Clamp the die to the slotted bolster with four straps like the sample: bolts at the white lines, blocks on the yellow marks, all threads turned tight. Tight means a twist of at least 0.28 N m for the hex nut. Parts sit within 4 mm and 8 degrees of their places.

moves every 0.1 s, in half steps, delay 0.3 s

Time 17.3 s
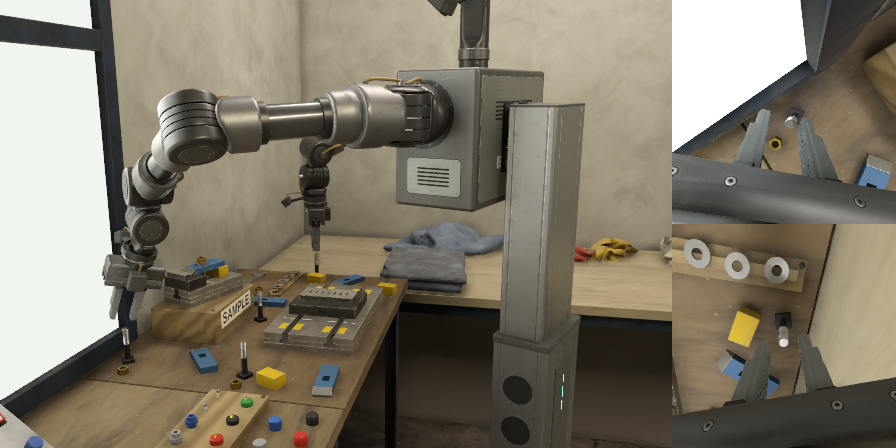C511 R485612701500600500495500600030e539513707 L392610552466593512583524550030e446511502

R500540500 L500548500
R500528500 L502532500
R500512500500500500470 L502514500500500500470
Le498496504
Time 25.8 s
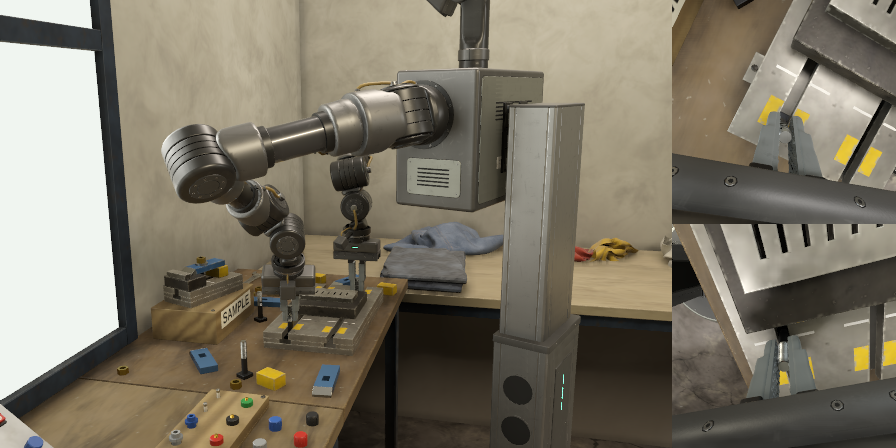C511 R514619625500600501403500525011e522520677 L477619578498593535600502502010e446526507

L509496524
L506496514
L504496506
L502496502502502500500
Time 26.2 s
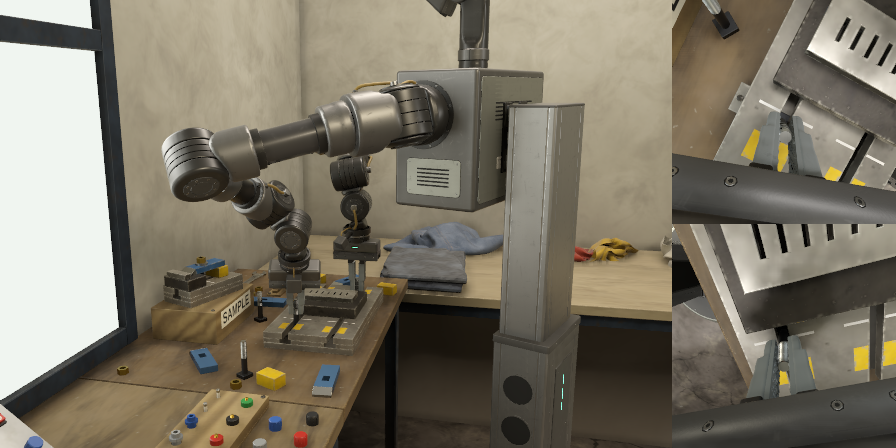C511 R514619625500600501403500525011e522520677 L479619587498594535600502502010e443527518

L502496502e498492500
Le498492502
hold
R502500500500500500514 L502496502500500500514
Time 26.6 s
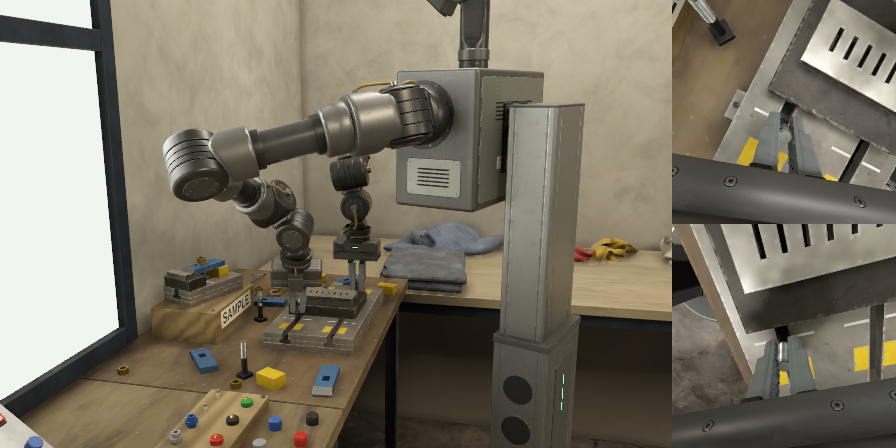C511 R514619625500600501403500525011e522520677 L479619588498593536600502502010e442527519

hold
hold
hold
L500500498
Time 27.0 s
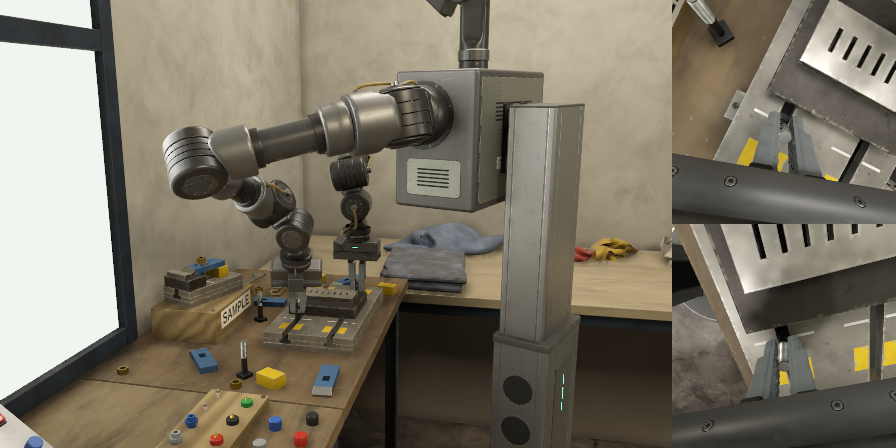C511 R515619625500600501403500525011e522520677 L479619588498593535600502502010e442526520

hold
R500496500 L500498498
R500478500 L500480500
R500458502 L500460500
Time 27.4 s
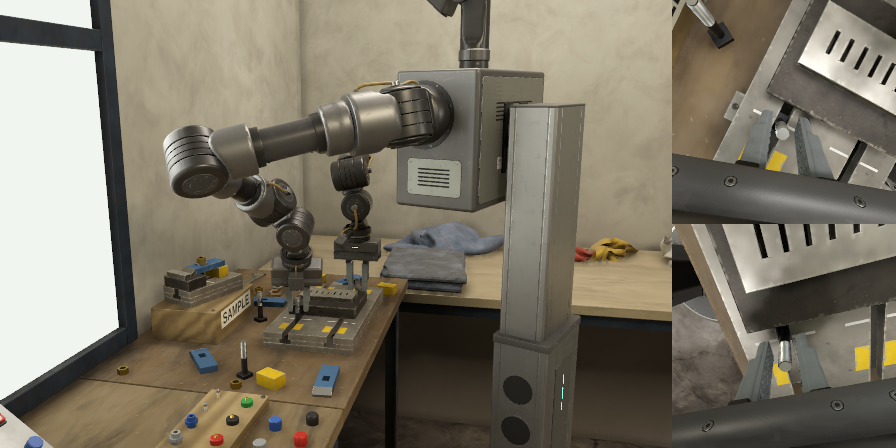C511 R515619625500600501403500525025e522520676 L480619588498593536600502501024e442526520

R502442504 L502440502
R506438508500502500540 L502432506500506500540
R519464529500506500540e511466532 L499452530496530500540
R529498553500508500537e523490551 L496480554492554500540
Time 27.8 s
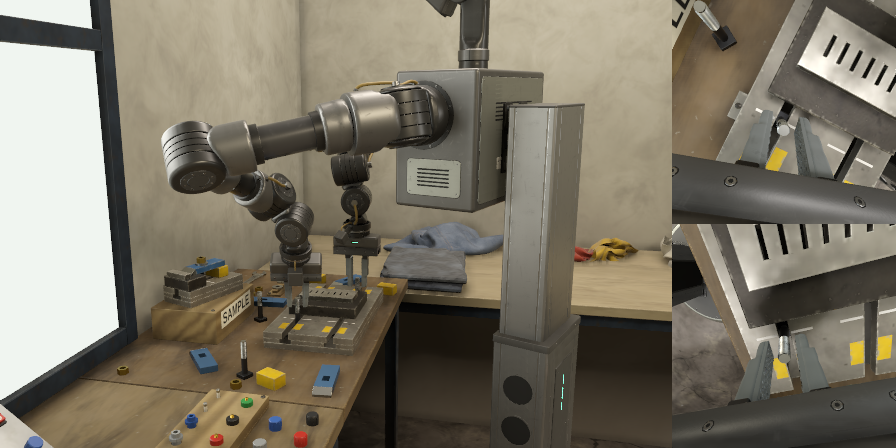C511 R515613625500600501403500525025e522514678 L479613588498593536600501501024e441520520

R538526573498510500500 L490498578490576500533
R546540585498514498500 L487506592488594502500
R550546589500514498500 L481508595488602506500e498474636
R548546585500514500500 L476508589490600508500e510468642
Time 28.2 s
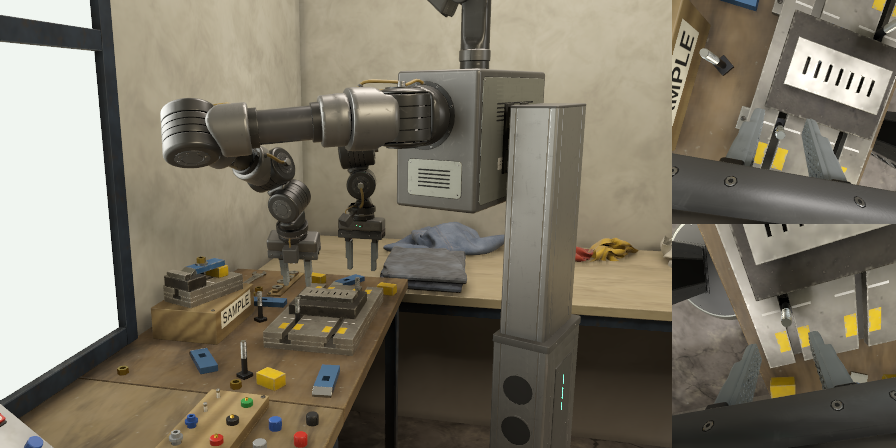C511 R519608632500600501404500529064e526511688 L479604596508594532596501474054e439513532

R546544577500514500500 L468508579490600510500
R542538567502512500500 L460508573492600510500
R531528549502508500500 L448508567494602512500
R519516531500504500500 L440508562496600514500e545472613
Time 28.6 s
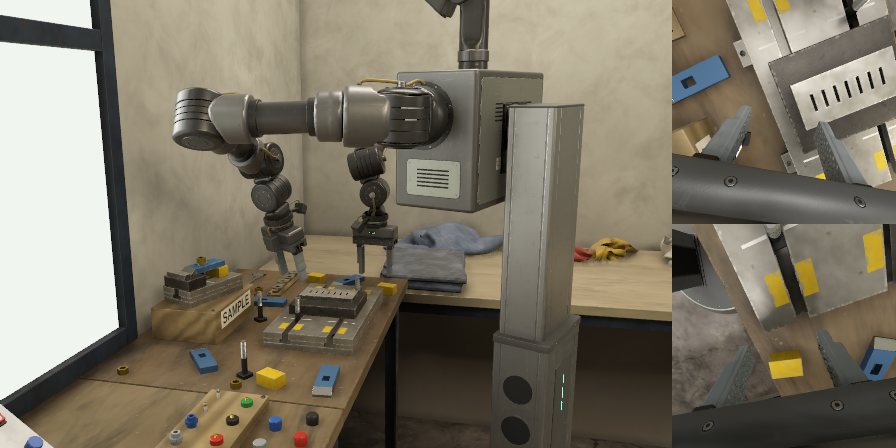C511 R529617651500600500408500539066e538519705 L474606616521597512553499415066e441507561

R508508516500502500500e512500514 L430508556500602514500e547486597
L419506552502602514500e536508571
L413508544504600514500e527524549
L409516539506600512500e523534535
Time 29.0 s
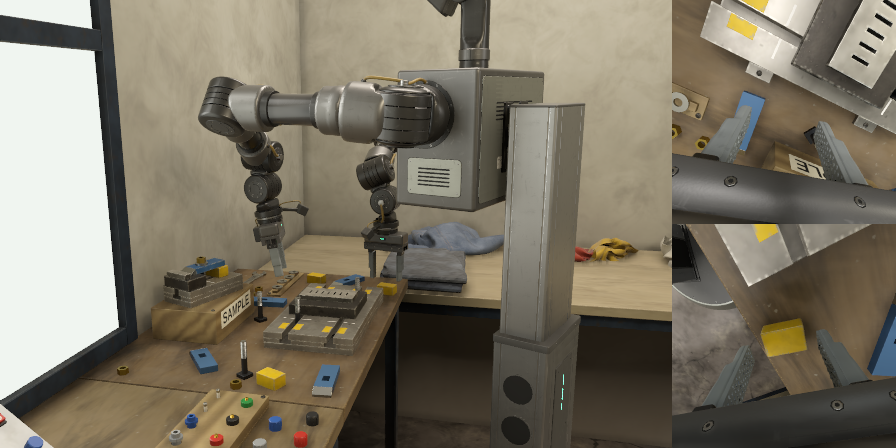C511 R535623660500600500410500544066e545522711 L465608629516599496490497401066e448503581

L405530535506598512500e517546528
L407544531508590510500e514556516
L413550526510584508500e510564510
L423544520508574506500e516562512
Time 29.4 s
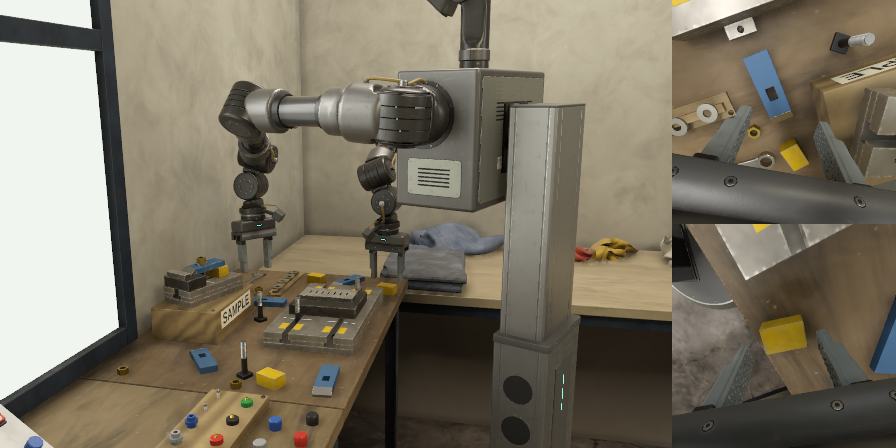C511 R535623661500600501410500544066e545522712 L445610640501600492419496442066e456510595

L442534512506552506500e514550508
L464522505504532504500e510534506
L482512502502516502500e506518502
Le502506500
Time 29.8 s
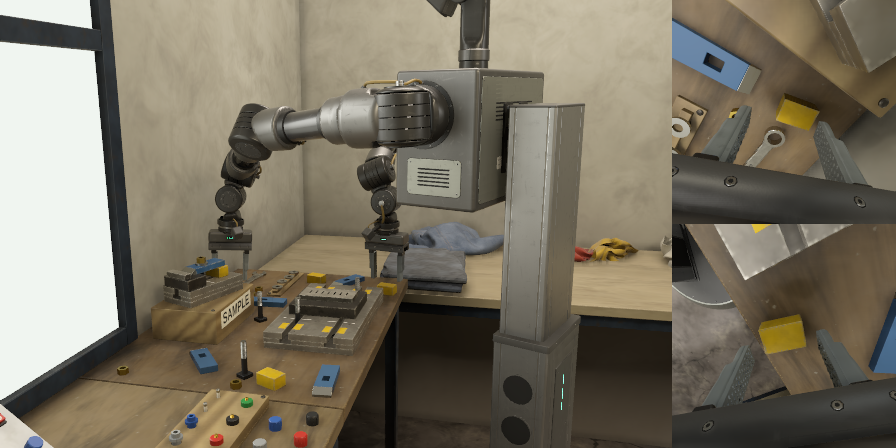C511 R535623661500600501410500544066e545522712 L428620646494600500400494497066e460522599

hold
hold
hold
hold
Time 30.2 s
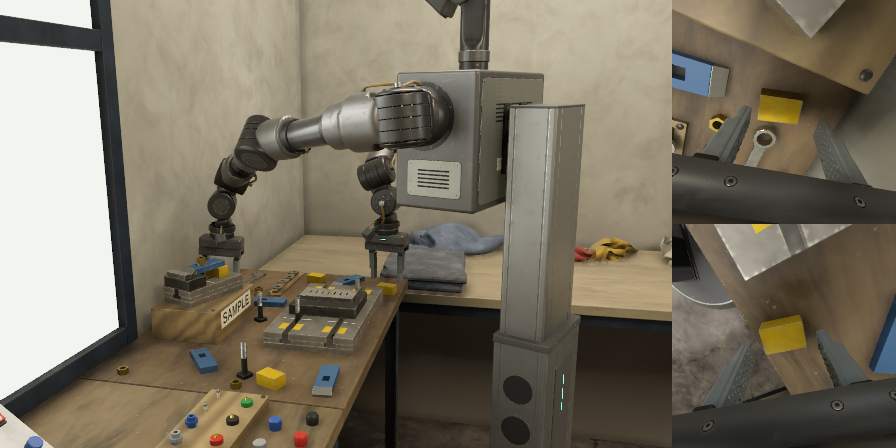C511 R535623661500600501410500544066e545522712 L424622647493600502400493507066e461524599

R500500498 L500500498
L500502496
hold
hold
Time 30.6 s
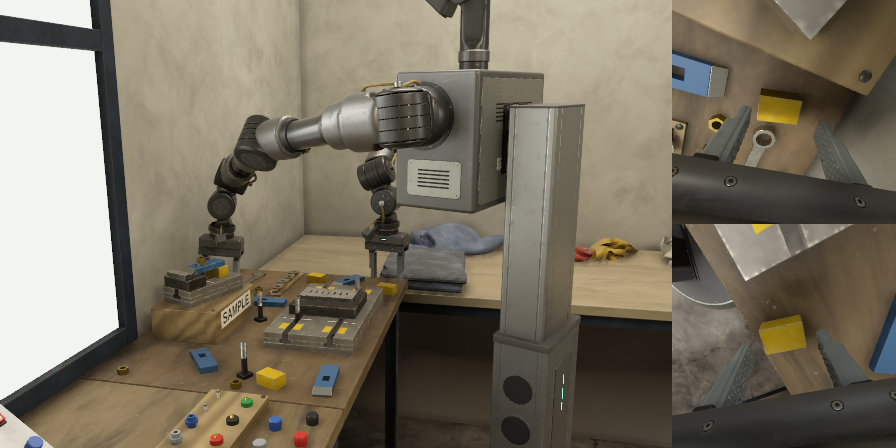C511 R535623660500600500410500544066e545522712 L424622647493600502400493507066e460524599

hold
R500508500
R500518500
R500532500
R500540500
